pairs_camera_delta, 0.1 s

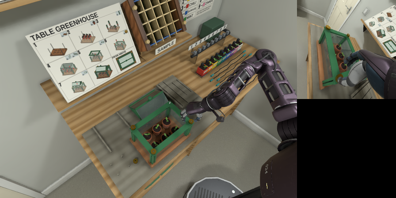R 196 95 838, -1 60 80, -99 -12 7, 41, tips 13 13 104, 20 66 105, 5 66 105, -8 35 54, -18 33 49. Base. Camera 926, 2 -60 -80

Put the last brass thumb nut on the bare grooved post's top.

position x=-50 y=+18 z=-22 rotation rx=+1.2 ry=+6.0 rz=+5.5 grip=+1 thumb thumb_x=+0 thumb_y=+0 thumb_z=+0 index index_x=+0 index_y=+0 index_z=+0 middle middle_x=+0 middle_y=+0 middle_z=-1 ring ring_x=+0 ring_y=+0 ring_z=+0 little little_x=+0 little_y=+0 little_z=+1 | base forward=+0 left=+0 turn_left=+0.0
